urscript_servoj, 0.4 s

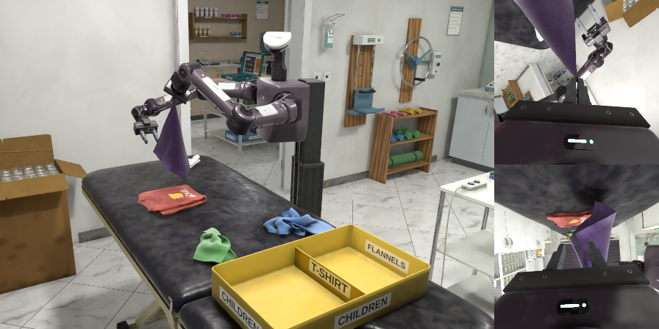R joints 93 29 -125 42 -7 88 63, 640 -160 1016, -23 86 -45, -97 -25 0, 44. L joints 87 35 -53 89 -71 28 31, 532 -17 1235, 3 -87 -50, 81 -27 53, 2. Torso joints 723. Base. Camera 724 1973 1576, -24 -92 -31, -97 25 2
servoj([1.6312, 0.5107, -2.1763, 0.7248, -0.1135, 1.5411, 1.0998]) # right
rq_move(152) # right
servoj([1.5221, 0.6190, -0.9307, 1.5539, -1.2373, 0.4803, 0.5434]) # left
rq_move(250) # left
set_torso([0.723])
set_base([0.000, 0.000, 0.0000])

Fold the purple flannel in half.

servoj([1.5228, 0.6189, -0.9312, 1.5533, -1.2378, 0.4812, 0.5424]) # left
set_base([0.000, 0.000, 0.0001])
